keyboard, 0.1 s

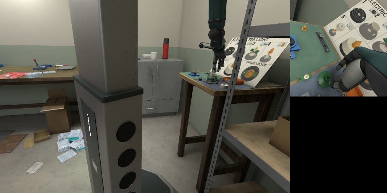R 454 167 920, 0 100 0, 79 0 62, 17, tips 15 24 124, 16 68 125, 7 44 73. Base. Camera 1034, 1 36 93, 100 -2 0

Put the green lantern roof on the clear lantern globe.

> z3
